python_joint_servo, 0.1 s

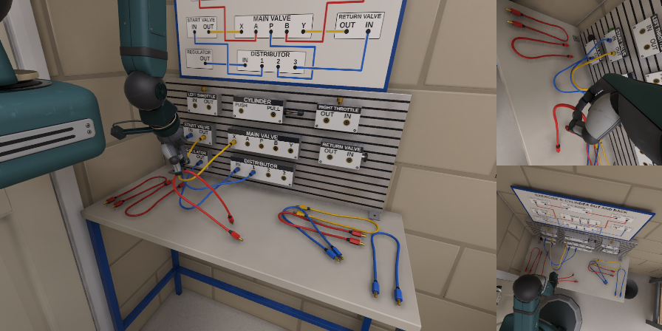R joints -6 44 144 -39 -31, 403 31 174, 1 -31 -95, 85 50 -15, 0, tips 18 37 107, 19 52 108, 7 45 63. Torso joints 787. Camera -61 -391 466, 82 42 -39, 47 -88 2
arm.servo_j([-0.103, 0.764, 2.505, -0.678, -0.534])
arm.gripper.move(0.000)
arm.move_thumb(0.018, 0.037, 0.107)
arm.move_index(0.019, 0.052, 0.108)
arm.move_middle(0.007, 0.045, 0.063)
torso.move(0.787)

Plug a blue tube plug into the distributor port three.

arm.servo_j([-0.195, 0.947, 2.466, -0.891, -0.500])
arm.move_thumb(0.021, 0.058, 0.093)
arm.move_index(0.024, 0.033, 0.093)
arm.move_middle(0.006, 0.045, 0.064)
